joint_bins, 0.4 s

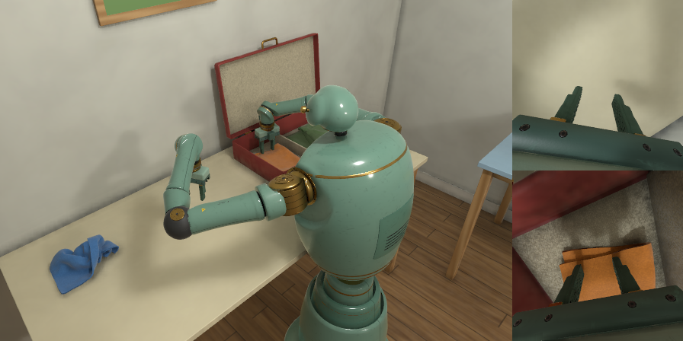R joints 103 17 -114 50 -100 85 16, 660 -193 45, 4 -1 -100, -17 -99 0, 48. L joints 85 67 -60 115 137 -133 33, 454 343 180, 4 1 -100, 88 48 4, 50. Torso joints 255. Base. Camera -527 866 1037, 63 -52 -57, -66 -75 -4

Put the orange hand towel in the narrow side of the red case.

124 127 128 125 128 125 128 103 128 128 128 128 128 128 128 115 128 128 128 128
